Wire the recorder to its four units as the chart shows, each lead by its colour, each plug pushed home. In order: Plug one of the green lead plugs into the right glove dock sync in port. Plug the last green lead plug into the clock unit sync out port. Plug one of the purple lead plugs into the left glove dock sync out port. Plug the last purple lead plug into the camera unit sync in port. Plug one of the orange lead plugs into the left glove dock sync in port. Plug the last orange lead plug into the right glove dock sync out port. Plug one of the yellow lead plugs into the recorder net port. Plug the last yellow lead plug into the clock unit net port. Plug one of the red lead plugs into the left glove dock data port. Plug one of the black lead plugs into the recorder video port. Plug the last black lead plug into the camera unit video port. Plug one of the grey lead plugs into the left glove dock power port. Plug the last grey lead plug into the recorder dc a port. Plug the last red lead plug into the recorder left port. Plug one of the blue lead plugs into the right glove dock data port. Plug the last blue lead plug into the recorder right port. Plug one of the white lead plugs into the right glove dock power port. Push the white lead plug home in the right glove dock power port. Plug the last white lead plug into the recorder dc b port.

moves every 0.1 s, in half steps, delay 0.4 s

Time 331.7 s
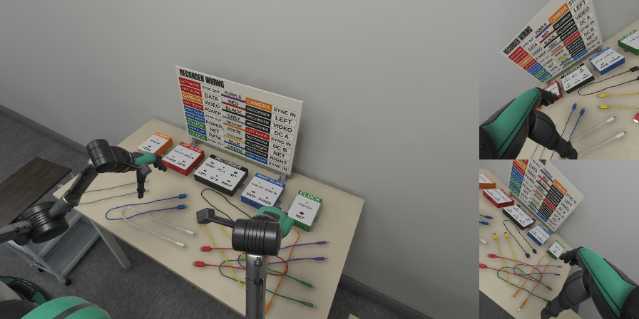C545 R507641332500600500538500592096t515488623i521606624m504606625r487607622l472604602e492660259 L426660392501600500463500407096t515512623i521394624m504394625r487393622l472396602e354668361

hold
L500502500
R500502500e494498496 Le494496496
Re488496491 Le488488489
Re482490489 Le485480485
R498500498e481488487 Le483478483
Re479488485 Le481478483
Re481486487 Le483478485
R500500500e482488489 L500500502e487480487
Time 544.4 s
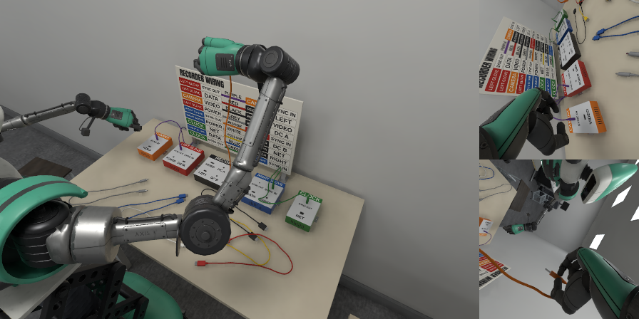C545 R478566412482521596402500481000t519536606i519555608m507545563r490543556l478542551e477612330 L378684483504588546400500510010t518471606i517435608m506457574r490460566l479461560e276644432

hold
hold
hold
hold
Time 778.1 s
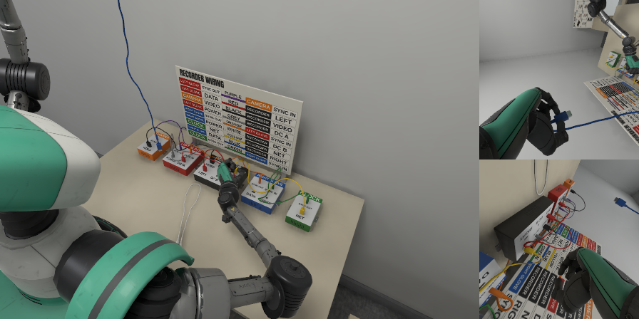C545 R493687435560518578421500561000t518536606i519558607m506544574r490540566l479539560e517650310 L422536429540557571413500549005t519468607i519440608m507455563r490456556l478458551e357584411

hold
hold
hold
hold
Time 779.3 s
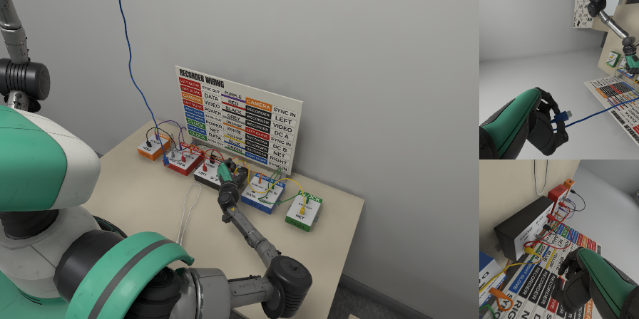C545 R493687435560518578421500561000t518536606i519558607m506544574r490540566l479539560e517650310 L422536429540557571413500549005t518468607i519440608m507455563r490456556l478458551e357584411

hold
hold
hold
hold
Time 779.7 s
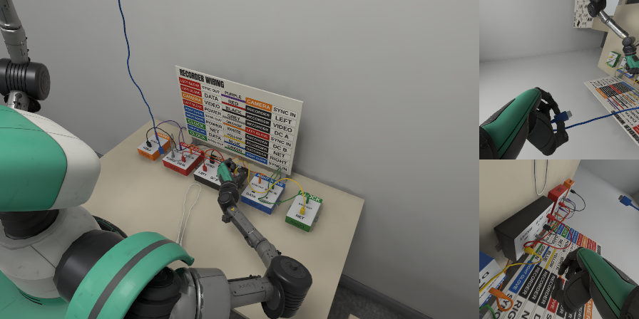C545 R493687435560518578421500561000t518536606i519558607m506544574r490540566l479539560e517650310 L422536429540557571413500549005t518468607i519440608m507455563r490456556l478458551e357584411

hold
hold
hold
L493530488508522496500t499494497i501508496
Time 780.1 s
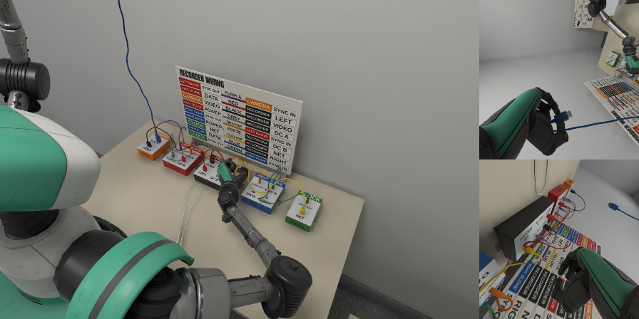C545 R493687435560518578421500561000t518536606i519558607m506544574r490540566l479539560e517650310 L422536429540557571413500549005t518468607i519440608m507455563r490456556l478458551e357584411

L487562475514544491500t499495497
L483580473517556487500
L483580475515556485500t500494497i502509495
L491580484513558485500t500493496
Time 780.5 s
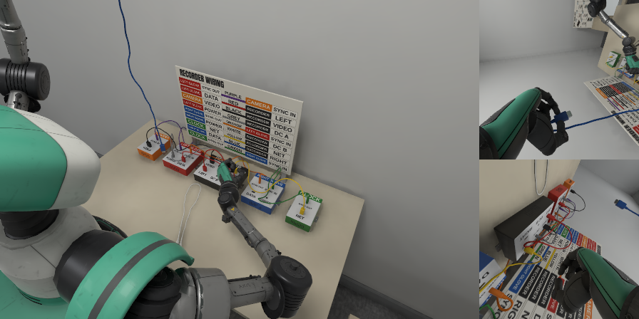C545 R493687435560518578421500561000t518536606i519558607m506544574r490540566l479539560e517650310 L422538428544556570415500553005t518468607i518440608m507455563r490456556l478458551e356586412

L496580490511558484500t500492496i502510494
L498580490509558482500t501491495i502511493
L493580484509558482500t501490495i502512493
L489580478507558480500
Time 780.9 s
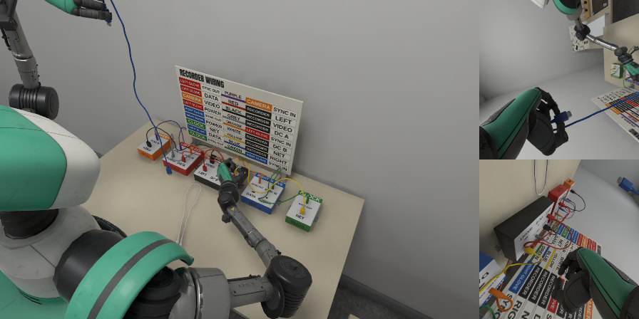C545 R493687435560518578421500561000t518536606i519558607m506544574r490540566l479539560e517650310 L420553423574542553442500581005t518468607i519440608m507455563r490456556l478458551e351609416

L487578475505554480500t500490495
L491576478503542486500
L495574486500528492500
L498574492
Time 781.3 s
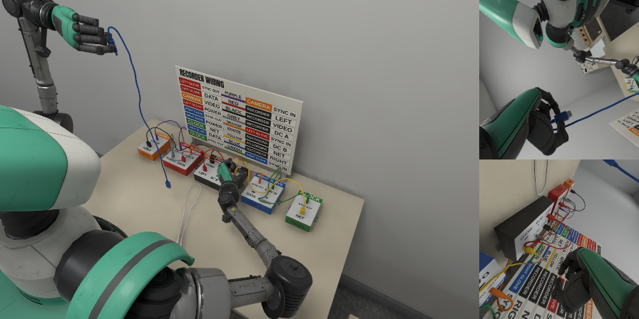C545 R493687435560518578421500561000t518536606i519558607m506544574r490540566l479539560e517650310 L419569418594528522478500597005t519468607i519441608m507455563r490456556l478458551e354630414

L500574496500506500500
L500574498e477552467
L500572500e455544466
L498572500t500492496i501510494e458540464
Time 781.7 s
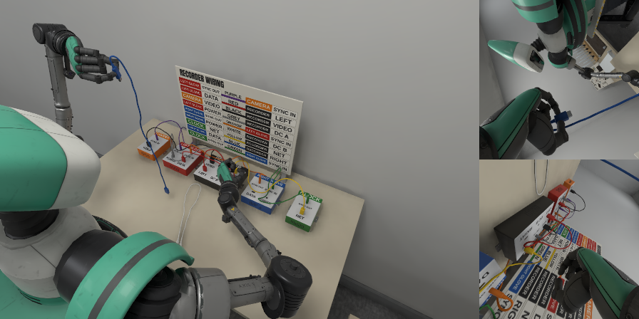C545 R493687435560518578421500561000t518536606i519558607m506544574r490540566l479539560e517650310 L418584414598520502498500600005t519468607i519441608m507455563r490456556l478458551e356645409

L504574502t499495497i500507496e476542463
L532582505t500496498
L562592509i501506497
L582592512500496502500
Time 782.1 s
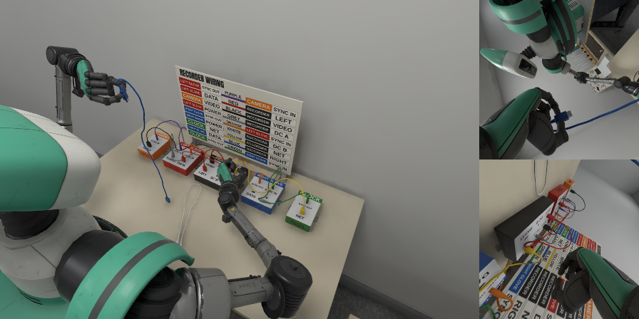C545 R493687435560518578421500561000t518536606i519558607m506544574r490540566l479539560e517650310 L418597414598520501499500600005t519468607i519441608m507455563r490456556l478458551e351653404

L589586514500490504500i502507496
L593580514500484504500t500494497i502508496
L596576512500482504500t500493496i502509495
L598576512500480504500t500492496i501510495
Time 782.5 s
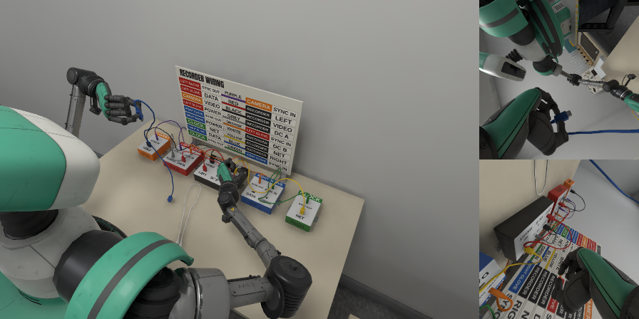C545 R493687435560518578421500561000t518536606i519558607m506544574r490540566l479539560e517650310 L428617416598521502498500600005t519468607i518440608m507455563r490456556l478458551e351664395

R506496496 L599576514500476506500t500491495i501511494
R539486480502500498500 L597578514498472506500t500490495
R574476459504500496500 L593582514498470506500
R596480446506500496500e533474425 L590584512498468506500
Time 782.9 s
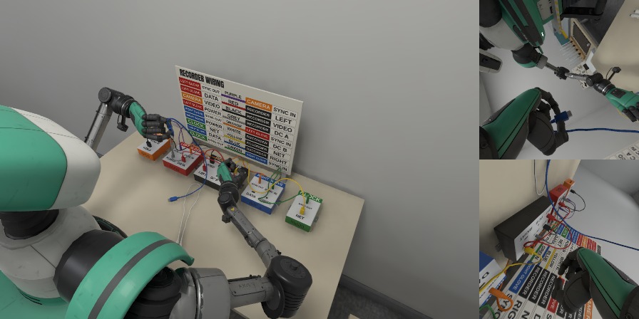C545 R493687435560518578421500561000t518536606i519558607m506544574r490540566l479539560e517650310 L445632418597523511489500599005t519468607i519440608m507455563r490456556l478458551e355668390

R603486444506500496500 L588588512498464506500
R603494444504500496500 L588590512498460508500
R603498444504500496500 L585592514496458508500e521512477
R603508444506500496500 L587590514496456508500e516502497
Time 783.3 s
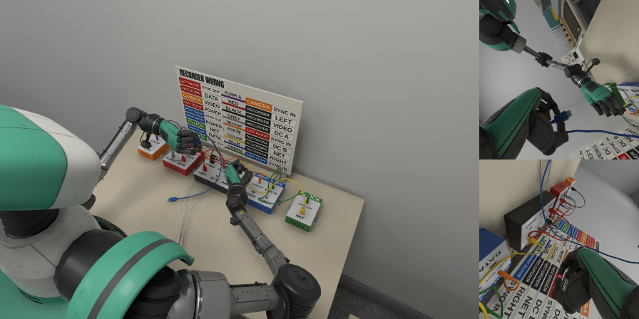C545 R505683428561514578421500561000t518536606i519558607m506544574r490540566l479539560e522647300 L467651422591528530468500595005t519468607i518441608m507455563r490456556l478458551e363674383

R598518448506500496500 L587590516494454508500e519492513
R580536457504500496500 L589588518494450508500e540490512
R557546468504500496500 L589584518494448508500e564490495
R529536483 L583574516494452506500e583494476
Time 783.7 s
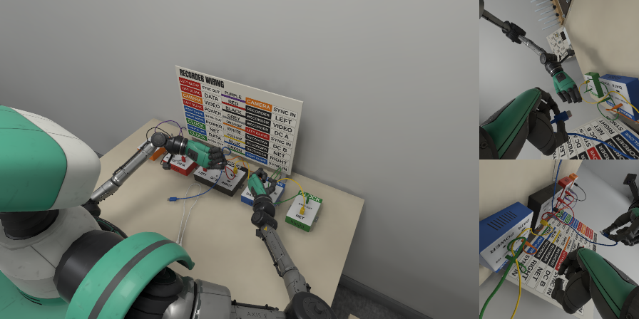C545 R523683417561511579421500561000t518536606i519558607m506544574r490540566l479539560e524644289 L482668424580533550447500584005t519468607i518441608m507455563r490456556l478458551e367677378

R510512494 L572560511494458502500e586492466
L544536506496474500500e557494474
Le524498489
L500500502
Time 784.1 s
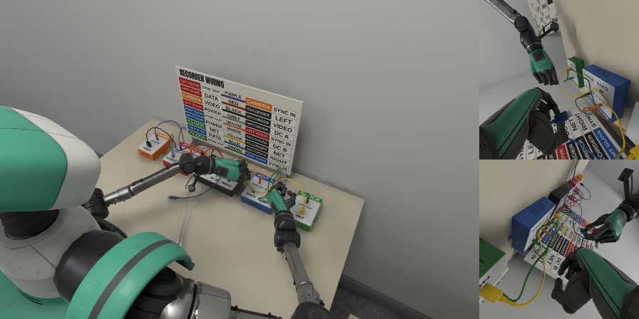C545 R538690409561507579421500561000t518536606i519558607m506544574r490540566l479539560e525642283 L500686428557540572422499562005t519468607i518441608m507455563r490456556l478458551e375675379

Lt500494497i502508496
Lt499497498i501506497
hold
L498516494504498500500t500494497i501508496
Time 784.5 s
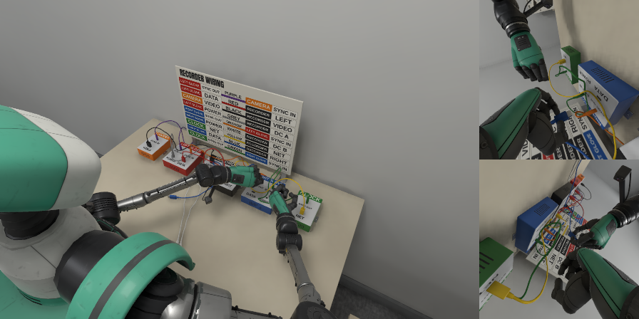C545 R539691409561507579421500561000t518536606i519558607m506544574r490540566l479539560e525642284 L507693429545542579413500550005t519468607i518440608m507455563r490456556l478458551e387674374

L493546482510498496500t500493496i502509495e487514481
L491568474512500497500t500492496i502510495e483516477
L493570480510500496500t500493496i502509495e491512482
R500500500 L497556488506500498500e499506488
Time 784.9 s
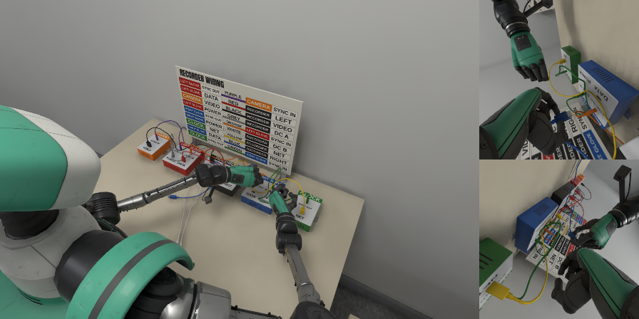C545 R539690409561507579421500561000t518536606i519558607m506544574r490540566l479539560e525642284 L507693429545541579413500549005t518468607i518440608m507455563r490456556l478458551e387674374

L498540496e502502496
L506522506502500500500e508494510
L513508521t500492496e515484525
L519500529e523476535
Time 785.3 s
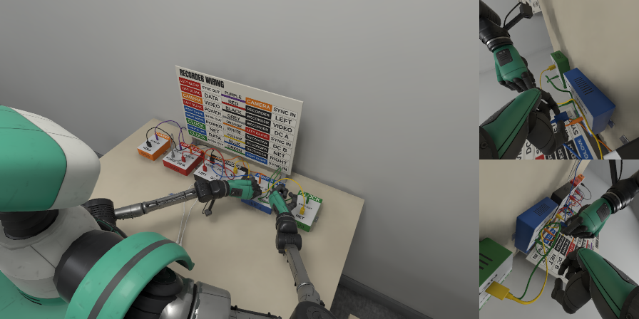C545 R538690409561507579421500561000t518536606i519558607m506544574r490540566l479539560e525642284 L505705425546535582413499549005t518468607i518440608m507455563r490456556l478458551e385677371

L521496533e526470535
L513498521e517480525
L500500500e498498506
L489500483e484512491
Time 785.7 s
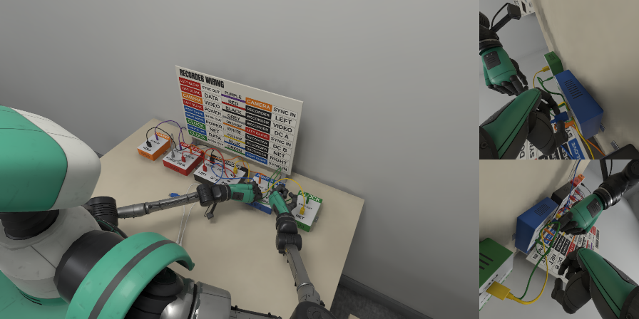C545 R538691409561507579421500561000t518536606i519558607m506544574r490540566l479539560e525642284 L508709428546534582413498549005t518468607i519440608m507455563r490456556l478458551e388674374

L485498477e479516485
L487498483e485512487
L492500492e490508494
Le498502498
